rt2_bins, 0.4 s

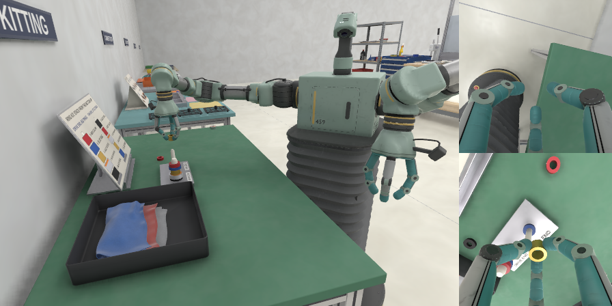R 388 -561 145, 0 0 -100, -85 53 0, 20, tips 0 -14 146, 17 11 146, -17 12 146. L 468 220 140, 17 0 -99, 99 0 17, 38, tips 0 27 146, 23 -13 146, -23 -13 146. Base. Camera 1137 245 481, -77 -53 -37, -55 83 -5

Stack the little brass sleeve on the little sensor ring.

0 139 138 122 128 129 131 245 128 128 128 128 128 128 128 128 128 128 128 128 128 128 128 188 128 128 128 128 128 128 128 128 128 128 128 128
